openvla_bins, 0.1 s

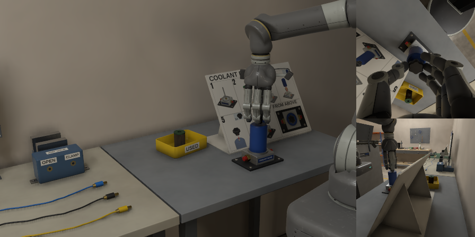R 269 -12 1407, 3 95 32, -33 31 -89, 35, tips 0 -29 176, 30 20 177, 0 29 178, -30 20 177. Camera 607, -3 -95 -31

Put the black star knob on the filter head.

129 128 128 129 165 140 34 128 130 127 128 127 128 128 127 127 128 126 127
